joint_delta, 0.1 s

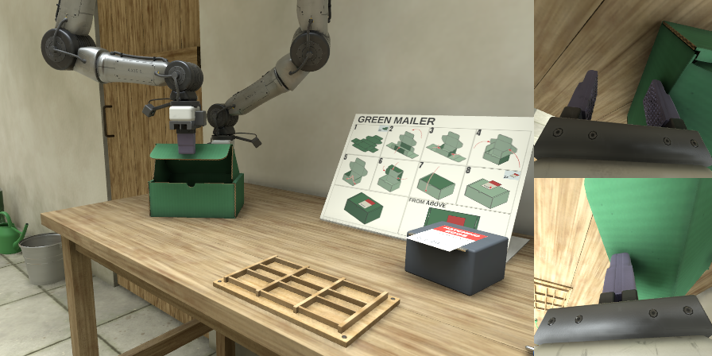R joints -6 28 -86 111 -4 -83 -11, 19 -66 183, 0 0 -100, -99 -14 0, 0. L joints -27 2 -86 62 -31 -62 20, -202 -47 85, 0 0 -100, 99 14 0, 60. Torso joints 712. Base. Camera 938 347 291, -96 -22 -18, -22 97 0

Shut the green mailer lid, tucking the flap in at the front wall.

R492496496468490529507500 L500500500500500500500501 B500500500
